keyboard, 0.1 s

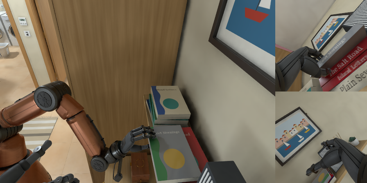R -126 263 158, 70 -17 69, 68 -12 -72, 81, tips 13 -10 103, 18 89 104, 3 90 105, -11 90 102. L 67 475 370, 100 -6 6, 6 100 -1, 39, tips 13 -13 104, 18 -65 105, 4 -65 105, -11 -66 102. Camera 558, 2 59 81, 100 -4 0

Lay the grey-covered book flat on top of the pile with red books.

L> a11 r1 s4
